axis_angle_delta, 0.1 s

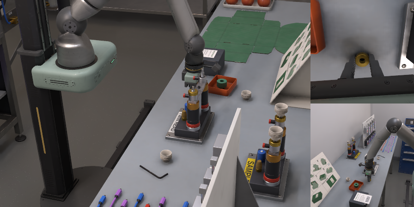R 506 38 13, 0 0 -100, 0 -100 0, 29. Base. Camera 940 -1644 999, -29 82 -50, 95 31 -4

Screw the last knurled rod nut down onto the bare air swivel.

position: 0.0 0.0 0.7; gripper: 0.0
base: 0.0 0.0 0.0
